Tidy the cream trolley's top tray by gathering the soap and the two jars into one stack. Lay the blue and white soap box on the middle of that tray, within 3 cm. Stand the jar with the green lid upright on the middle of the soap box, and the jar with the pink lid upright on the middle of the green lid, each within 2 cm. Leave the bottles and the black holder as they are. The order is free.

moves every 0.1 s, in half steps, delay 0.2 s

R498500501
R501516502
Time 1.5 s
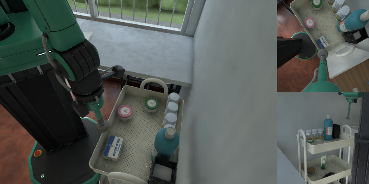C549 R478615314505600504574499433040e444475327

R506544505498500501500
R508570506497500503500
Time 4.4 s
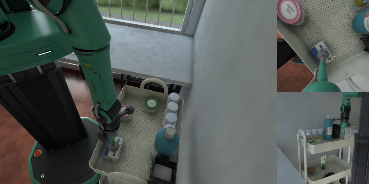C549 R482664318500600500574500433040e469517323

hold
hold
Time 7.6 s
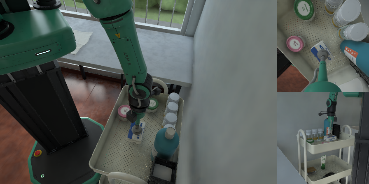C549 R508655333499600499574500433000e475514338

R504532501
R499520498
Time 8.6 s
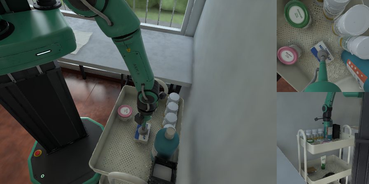C549 R513665336500600500574500433040e477525340

R497440503500502500500
R505422523500504500500
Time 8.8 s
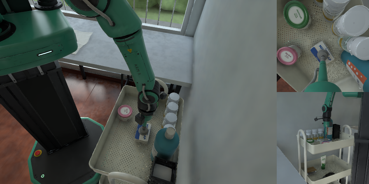C549 R514664336500600500574500433040e477524340

R513420548500506500500
R522444577501506502500
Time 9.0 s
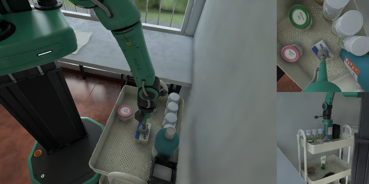C549 R513658336500600500574500433040e476518340

R528476596501506502500
R529494604501508502500
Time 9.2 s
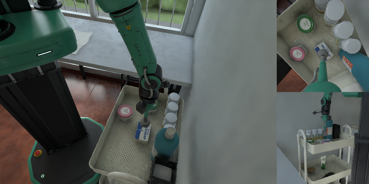C549 R515649341501600500572499431040e475511344

R530500602502508499500
R525506586502506499500
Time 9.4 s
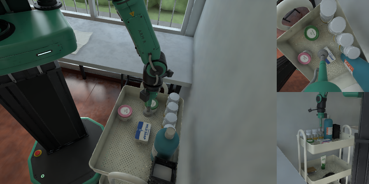C549 R518646352500600500571500430040e475510351

R516510564
R509508535
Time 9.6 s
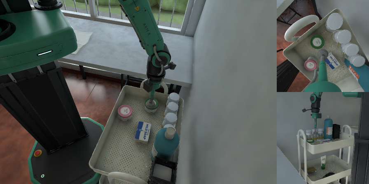C549 R521646361500600500569500428040e476513357

hold
hold
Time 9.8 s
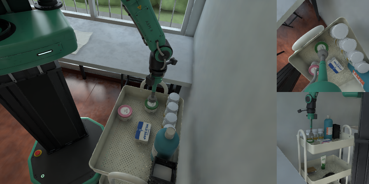C549 R524648371499600500568500426040e476516362

hold
hold
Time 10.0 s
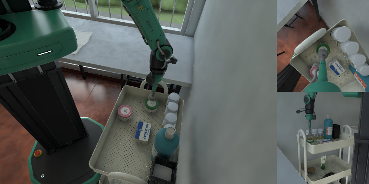C549 R524648373500600500568500426040e476516363

hold
R498496501
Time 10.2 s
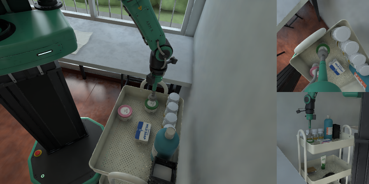C549 R524648372500600500568500426040e476516363

hold
R497498499
hold
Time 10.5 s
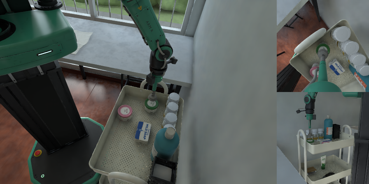C549 R524648372500600500568500426040e476516363

hold
R497518499
R497538499
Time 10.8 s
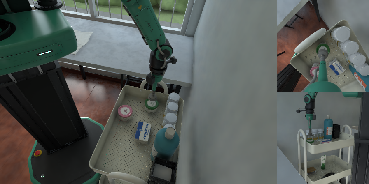C549 R524648372500600500568500426040e476516362

R497544499
R499538498
